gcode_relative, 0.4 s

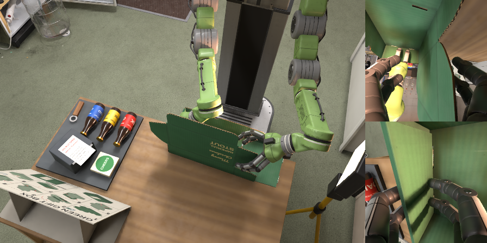R 538 -141 791, 4 -47 -88, 5 88 -47, 9, tips 19 -15 143, 18 10 142, -18 10 142, -18 -14 143. L 601 124 905, 14 -78 -61, 97 22 -6, 84, tips 18 50 147, 18 -50 147, -18 -50 147, -18 50 147. Base. Camera 1184 131 1910, -52 -20 -83, -35 94 -1

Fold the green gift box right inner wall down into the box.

T1 G91 G1 X0.4 Y-0.3 Z8.6 A12.6 B-1.2 C0.2 S0.0
T1 M100 (thumb) 0.0 16.5 -9.6
T1 M100 (index) 0.0 -22.3 -14.2
T1 M100 (middle) 0.0 -22.0 -14.0
T1 M100 (ring) 0.0 21.1 -16.0
T2 G91 G1 X0.0 Y0.0 Z0.0 A0.0 B0.0 C0.0 S84.0
